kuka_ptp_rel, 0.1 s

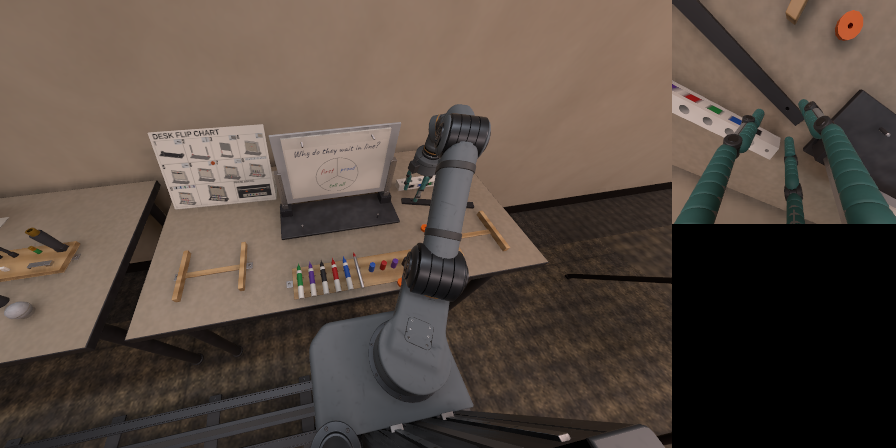R joints 33 -9 47 75 -15 61 -117, 628 -283 64, 10 -3 -100, -96 26 -10, 63. Torso joints 688. Base. Camera 13 156 734, 60 -11 -79, -17 -98 0

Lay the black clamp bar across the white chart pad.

PTP_REL {A1 0.00, A2 0.00, A3 0.68, A4 0.14, A5 0.32, A6 -0.97, A7 0.27}
